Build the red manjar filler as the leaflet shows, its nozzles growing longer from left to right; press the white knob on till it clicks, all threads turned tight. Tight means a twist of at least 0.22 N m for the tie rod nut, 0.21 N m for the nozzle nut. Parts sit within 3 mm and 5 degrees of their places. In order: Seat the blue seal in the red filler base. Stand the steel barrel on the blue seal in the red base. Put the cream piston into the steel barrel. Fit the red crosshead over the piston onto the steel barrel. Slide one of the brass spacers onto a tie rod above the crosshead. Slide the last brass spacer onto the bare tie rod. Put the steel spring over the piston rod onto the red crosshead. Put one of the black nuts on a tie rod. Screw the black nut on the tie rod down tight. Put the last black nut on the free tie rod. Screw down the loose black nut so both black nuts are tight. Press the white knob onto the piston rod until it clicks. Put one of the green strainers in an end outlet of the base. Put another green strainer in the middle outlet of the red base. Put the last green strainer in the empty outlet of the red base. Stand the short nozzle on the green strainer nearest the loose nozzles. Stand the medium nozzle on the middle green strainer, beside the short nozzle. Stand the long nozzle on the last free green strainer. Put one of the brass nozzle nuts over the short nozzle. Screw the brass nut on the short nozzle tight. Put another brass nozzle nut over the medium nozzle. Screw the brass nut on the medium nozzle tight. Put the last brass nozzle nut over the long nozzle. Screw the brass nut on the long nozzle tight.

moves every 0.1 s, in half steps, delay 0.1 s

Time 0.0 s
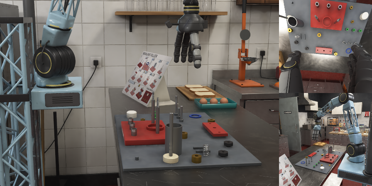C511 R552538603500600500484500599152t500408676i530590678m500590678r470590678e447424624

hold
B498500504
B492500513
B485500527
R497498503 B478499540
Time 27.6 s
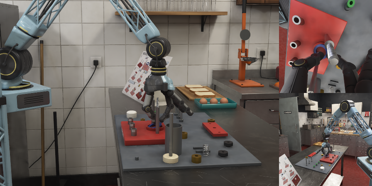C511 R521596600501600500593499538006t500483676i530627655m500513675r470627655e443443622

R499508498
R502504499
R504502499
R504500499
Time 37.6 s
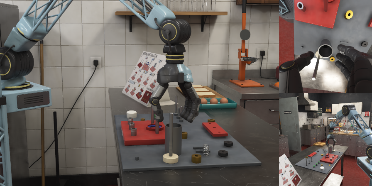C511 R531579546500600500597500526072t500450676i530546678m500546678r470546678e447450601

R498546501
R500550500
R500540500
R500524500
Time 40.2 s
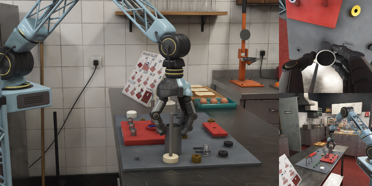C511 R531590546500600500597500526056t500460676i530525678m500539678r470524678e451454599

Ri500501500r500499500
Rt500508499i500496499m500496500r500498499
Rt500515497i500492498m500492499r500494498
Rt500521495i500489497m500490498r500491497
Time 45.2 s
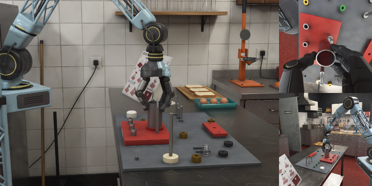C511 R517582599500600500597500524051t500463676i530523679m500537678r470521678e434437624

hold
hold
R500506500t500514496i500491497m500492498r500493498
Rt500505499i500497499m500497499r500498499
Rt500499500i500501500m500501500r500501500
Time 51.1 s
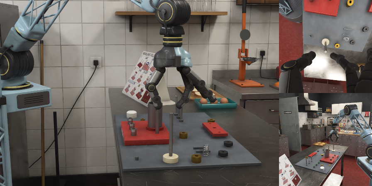C511 R527563529500600500598500519044t500458676i530624657m500525678r470624657e443449595

Rt500512500
Rt500512500
Rt500507498i500498502m500487496r500499501
Rt500501500i500501500m500499500r500501500
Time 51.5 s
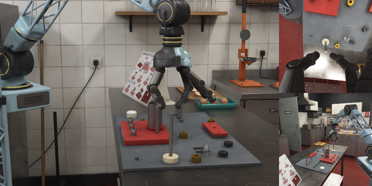C511 R527563529500600500598500519029t500471676i530624657m500524678r470624657e443449595

R500502500t500501500m500502501
R503514501t500502501
R503528501r500499501
R503544501m500501500
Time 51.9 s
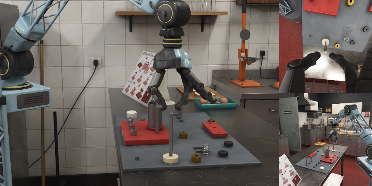C511 R527565529500600500598500519027t500473676i530625656m500523678r470626656e444449595

R500550500
R500540500
R498522501
hold
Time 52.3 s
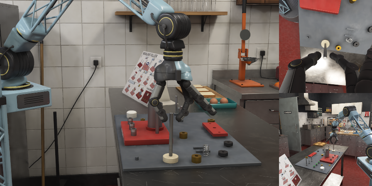C511 R527574529500600500598500519026t500474676i530625657m500523678r470625657e447452593

hold
R500500500
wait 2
Rt500501500
Rt500504500m500496500
Rt500505500m500495500
Rt500505500m500495500
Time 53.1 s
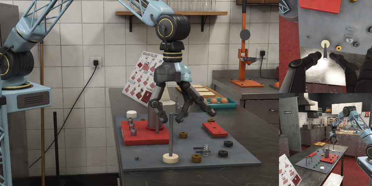C511 R527575529500600500598500519022t500476676i530625657m500522678r470625657e447453593

Rt500505500m500495500
Rt500505500m500495500
Rt500505500m500495500
Rt500505500m500495500
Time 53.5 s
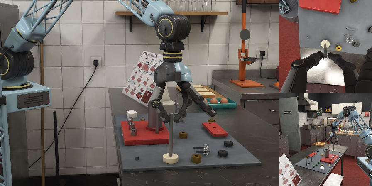C511 R527575529500600500598500519011t500481676i530625657m500516678r470625657e447453593

Rt500501500m500499500
Rt500507497i500498502m500488495r500498502
Rt500514493i500494505m500478489r500494505
Rt500519491i500492507m500471485r500491508
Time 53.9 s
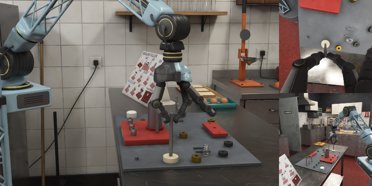C511 R527575529500600500598500519007t500483676i530624657m500514678r470624658e447453593

Ri500492506m500473486r500492507
R500496500i500492506m500472486r500492506
R500494500i500492506r500492506
R500488500i500492505r500494505
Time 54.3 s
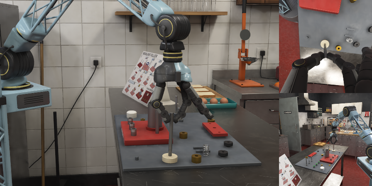C511 R527575529500600500598500519005t500485675i530614665m500513678r470613667e447453593

R498478501i500492505
R498464501i500492505r500499500
R500450500i500492505r500497501
R501434502i500492504r500495503
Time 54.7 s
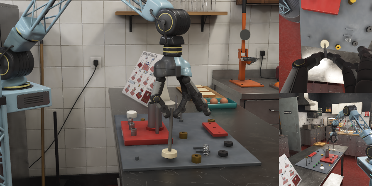C511 R527569529500600500598500519005t500484675i530605671m500513678r470608670e445451594

R500420506i500495502r500493504
R497414516i500497501r500493504
R496410525i500496502r500496502
R493418541r500497501
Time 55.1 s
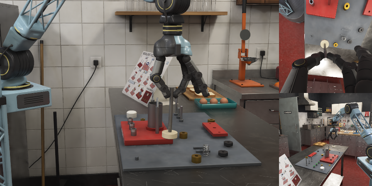C511 R527553531500600500598500519005t500484675i530598675m500513678r470600674e441446597

R491426554
R488440570r500497501
R488452582501502502500r500496501
R487464591
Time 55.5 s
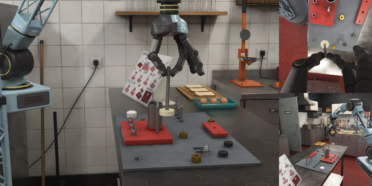C511 R525538543500600500598500519005t500484675i530595676m500513678r470597675e433439604

R487472598
R486478600
R484480601
R485482603
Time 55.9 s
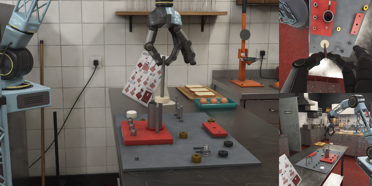C511 R522533564500600499598500518005t500484675i530595677m500513678r470594676e425432614

R485482603502502499500
R487490598
R486498589
R490510575
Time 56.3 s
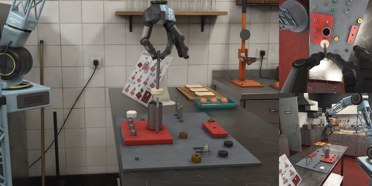C511 R519530585501600500598500517005t500485675i530595677m500513678r470594676e416427622

R492520562
R494528544
R497532528
R496528514
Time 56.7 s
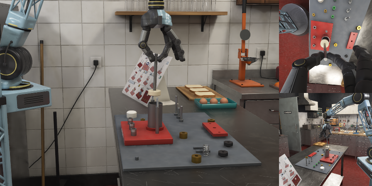C511 R518535597500600500598500518005t500485675i530595677m500513678r470594676e413426626

R498520505
R499512503
hold
R500502500
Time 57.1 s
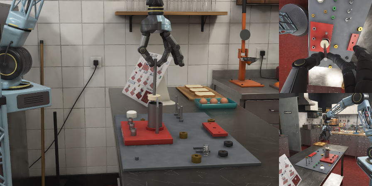C511 R518539599500600500598500518005t500485675i530595677m500513678r470594676e414426626

hold
hold
hold
hold
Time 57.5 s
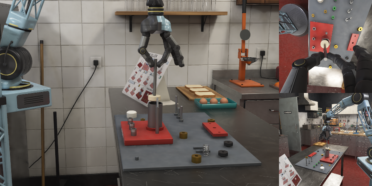C511 R518540599500600500598500518005t500485675i530595677m500513678r470594676e414426626

hold
R502502499
R502506499
R503508501
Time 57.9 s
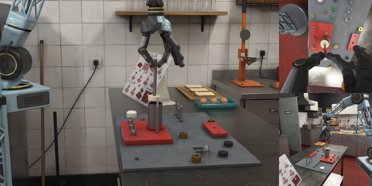C511 R518540599500600500598500518005t500485675i530595677m500513678r470594676e414426626

R503510501
R503512501
R502514499
R502512499
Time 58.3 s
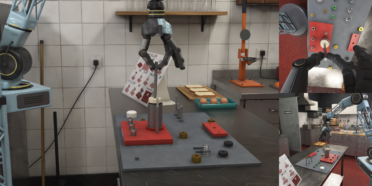C511 R518543599500600500598500518005t500485675i530595677m500513678r470594676e415427626

R500508500
R500504500
R500502500
hold
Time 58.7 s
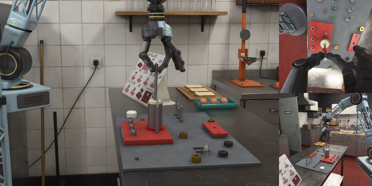C511 R519544599500600500598500518005t500485675i530595677m500513678r470594676e417427626

hold
hold
R500508500
R500520500
R497538499
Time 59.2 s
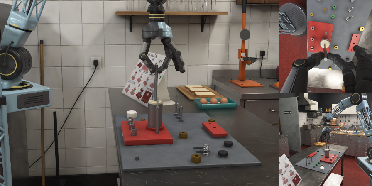C511 R519546599500600500598500517005t500485675i530595677m500513678r470594676e417428626

R496554499
R496564499
R496566499
R496560499
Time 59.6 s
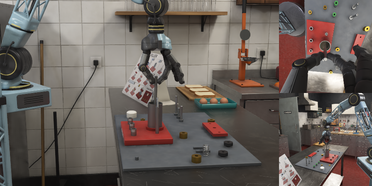C511 R518558599500600500598500517005t500484675i530595677m500513678r470594676e421429626

R496548499
R498532501
R500518500
hold
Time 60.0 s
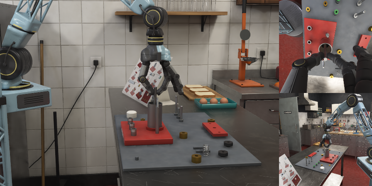C511 R518567598500600500598500517005t500484675i530595677m500513678r470594676e426432625

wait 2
Rt500513494m500479490
Rt500505498m500492497
Rt500499500m500500501
Rm500501500
Rt500499500
Rm500501499
Rt500497500i500502499m500503500r500502499
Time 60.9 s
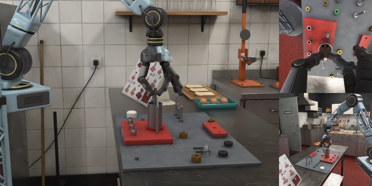C511 R518568598500600500598500517010t500482676i530595677m500515678r470594676e426432625

Rt500493500i500511494m500508500r500511495
Rt500490500i500517491m500508500r500516491
Rt500494500i500517490r500521488
Ri500516489r500519487
Ri500511491m500501500r500514490
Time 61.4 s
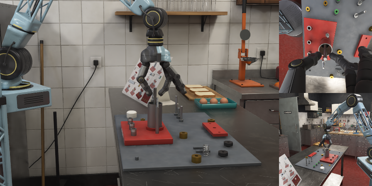C511 R518568598500600500598500517025t500475676i530610669m500523678r470609668e426432625

Ri500510491r500508493
Ri500507494
Rr500502498
R500498500r500502499
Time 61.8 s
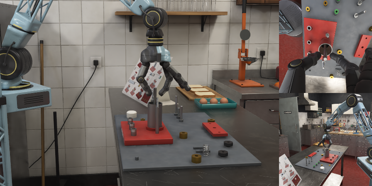C511 R518568598500600500598500517026t500474676i530622659m500524678r470623658e426432625

R500496500
hold
hold
hold
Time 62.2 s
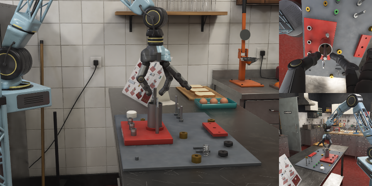C511 R518567598500600500598500517026t500474676i530624657m500524678r470625657e426432625

Rt500497501i500499501m500503501r500498501
Rt500481506i500491508m500519505r500490508
Rt500456506i500479515m500537505r500479514
Rt500442501i500472518m500555501r500472518
Rt500452496i500477513m500550495r500475514
Ri500484508m500533494r500484508
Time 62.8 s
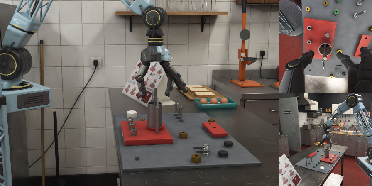C511 R518567598500600500598500517094t500440683i530607670m500557684r470607670e426432625

Rt500483495
Rt500491497
hold
R498492501t500501499i500495500m500496500r500496500
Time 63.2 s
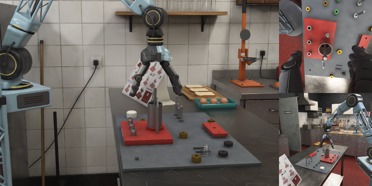C511 R518567598500600500598500517152t500409677i530592678m500590678r470591678e426432625

R498478501t500506499i500492500m500493500r500492500
R504456501t500509499i500490500m500490500r500490500
R518432502t500510500i500490500m500490500r500490500
R544434504500502500500t500509500i500490500m500490500r500490500
